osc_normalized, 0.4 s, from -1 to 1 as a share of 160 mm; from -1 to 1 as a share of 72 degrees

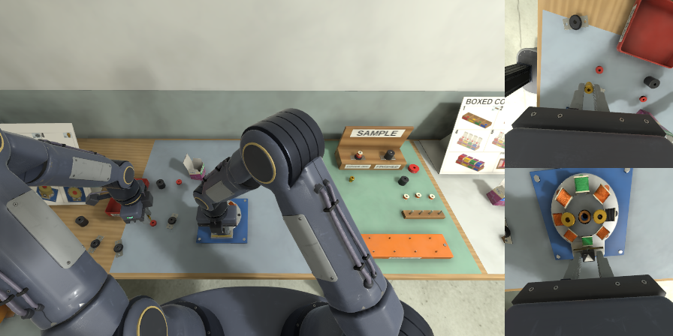R 368 102 856, 0 -1 -100, 0 -100 1, 29. L 388 329 907, 0 0 -100, 98 18 0, 17. Base. Head 0 52. Camera 48 2 1590, 61 0 -79, 0 -100 0

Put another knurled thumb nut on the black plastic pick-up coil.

[0.063, -0.131, 0.370, 0.000, 0.000, 0.000, 0.47, -0.004, -0.056, -0.003, -0.002, 0.000, -0.006, 0.85, 0.000, 0.000, 0.000, 0.000, 0.000]
